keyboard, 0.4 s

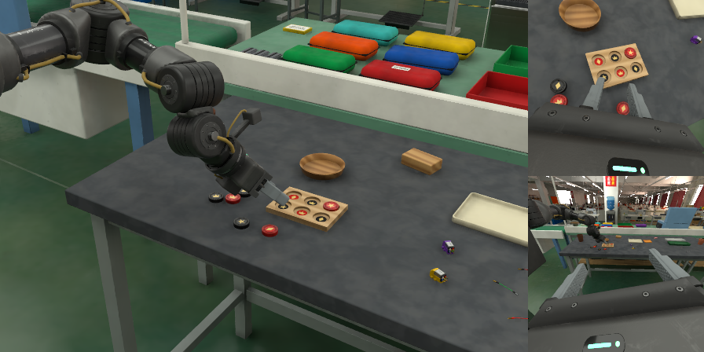R -280 318 246, 53 7 85, 83 -24 -50, 110. L 17 580 958, 61 72 33, 49 -1 -87, 41. Camera 641, 0 50 87, 100 0 0

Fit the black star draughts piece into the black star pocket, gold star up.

L> a55 f10 s15 q1 j1
